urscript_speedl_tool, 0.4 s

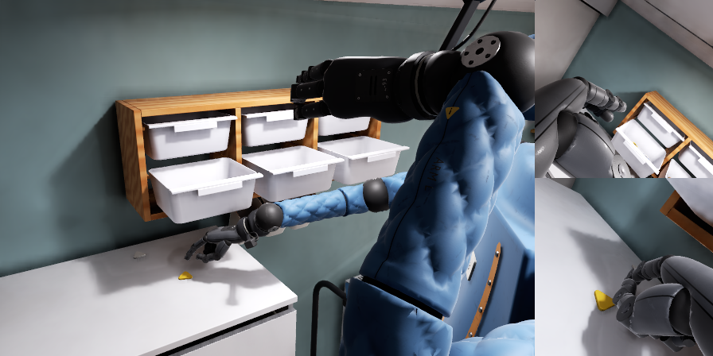R -153 580 982, -31 95 3, -90 -30 33, 0, tips 36 77 95, 30 110 121, 6 40 67, -13 37 60. L 105 65 555, 7 27 96, 100 2 -8, 96, tips 17 13 122, 29 -106 124, 6 -107 125, -18 -107 121. Camera 1827, 0 32 95, 100 0 0

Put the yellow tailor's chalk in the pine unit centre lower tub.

speedl(in_tool([0.009, -0.015, 0.088, 0.00, 0.00, 0.00]), a=5) # right
rq_move(255) # right
set_thumb([-0.002, 0.000, -0.003]) # right
set_index([0.000, 0.000, 0.000]) # right
set_middle([0.000, 0.000, 0.000]) # right
set_ring([0.000, 0.000, 0.000]) # right
speedl(in_tool([0.000, 0.000, 0.000, 0.00, 0.00, 0.00]), a=5) # left
rq_move(0) # left
set_thumb([0.000, 0.000, 0.000]) # left
set_index([0.000, 0.000, 0.000]) # left
set_middle([0.000, 0.000, 0.000]) # left
set_ring([0.000, 0.000, 0.000]) # left
